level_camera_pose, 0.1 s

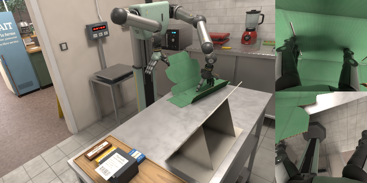R 107 483 1309, 1 100 -1, -82 0 -57, 126, tips 0 -102 126, 23 102 129, 0 103 129, -23 102 129. L 439 636 1271, -9 98 18, -83 3 -56, 126, tips 0 75 145, 23 -75 146, 0 -74 147, -23 -74 147. Base. Camera 1516, -5 44 90, 99 11 0
R527621577501600499418500443126t500500500i500500500m500500500r500500500 L610659568491598518417503444126t500500500i500500500m500500500r500500500 B500500500

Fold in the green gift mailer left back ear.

R517628581501600499418500443126t500499498 L609661568488598518417500444116t500494502i500522506
